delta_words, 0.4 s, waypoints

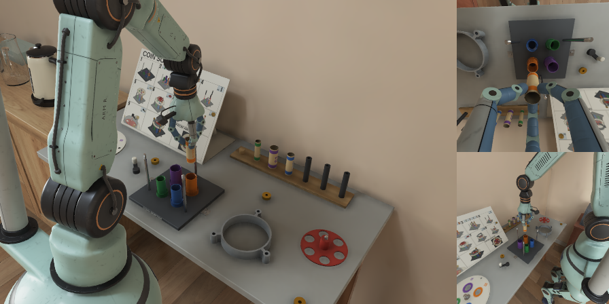R -102 645 925, 2 100 2, -35 -1 94, 21, tips 0 -18 146, 15 8 146, -18 10 146. Base. Camera 847, 1 59 80, 100 -1 0

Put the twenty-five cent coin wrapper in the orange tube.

R left 3 down 39 near 4 tipaway 0 close 15t500509496i487492493m514493493
